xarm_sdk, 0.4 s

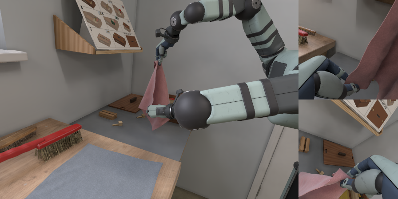R 564 -70 1166, -1 -1 -100, 71 -70 0, 0, tips 12 42 104, 13 54 105, 6 38 53, -8 36 47. L 566 -17 953, 58 -71 -41, -77 -63 1, 0, tips 13 -34 105, 14 -44 106, 5 -37 55, -8 -34 49. Base. Camera 308 689 1259, 34 -88 -32, -92 -39 10
right.set_servo_cartesian([564.2, -70.1, 1165.7, -180.0, 0.5, 45.5])
right.set_gripper_position(0)
right.move_thumb(11.7, 42.1, 103.6)
right.move_index(13.0, 54.0, 105.0)
right.move_middle(5.5, 37.9, 53.5)
right.move_ring(-8.3, 35.9, 47.1)
left.set_servo_cartesian([566.3, -16.8, 952.8, 178.8, -65.7, -49.5])
left.set_gripper_position(0)
left.move_thumb(12.7, -33.6, 104.7)
left.move_index(13.8, -44.3, 105.8)
left.move_middle(5.0, -36.6, 55.0)
left.move_ring(-8.4, -33.7, 49.4)
base.move(0.0, 0.0, 0.0)

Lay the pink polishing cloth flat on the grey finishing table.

right.set_servo_cartesian([564.8, -76.6, 1162.1, -179.7, -1.0, 46.0])
right.set_gripper_position(2)
right.move_thumb(14.2, 53.9, 98.7)
right.move_index(14.5, 41.7, 101.2)
right.move_middle(5.6, 37.6, 53.2)
right.move_ring(-8.3, 35.2, 47.7)
left.set_servo_cartesian([566.1, -9.3, 959.6, 179.5, -63.6, -51.1])
left.move_thumb(14.6, -49.9, 98.5)
left.move_index(16.8, -28.3, 99.3)
left.move_middle(5.0, -37.6, 52.6)
left.move_ring(-8.4, -35.6, 47.0)
base.move(-0.1, 0.1, 0.0)
